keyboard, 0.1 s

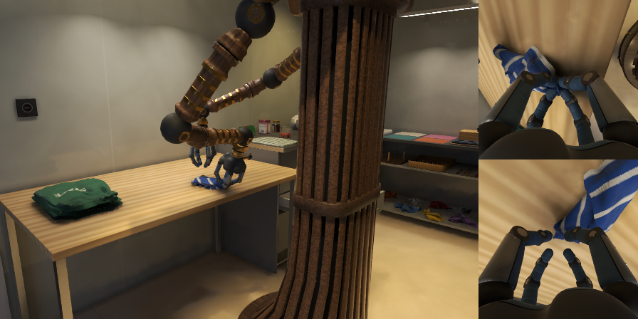R -197 427 1784, 0 100 0, -84 0 -55, 39, tips 0 -30 179, 29 0 178, 0 29 178, -29 0 178. L -72 484 1594, -34 88 33, 94 33 7, 7, tips 0 15 174, 15 1 173, 0 -12 173, -15 0 173. Base. Camera 1319, 0 22 98, 100 0 0

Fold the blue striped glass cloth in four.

R> d1 r2 s2 z9 thumb 0 -1 0 index 1 0 0 middle 0 2 0 ring -1 0 0 L> x7
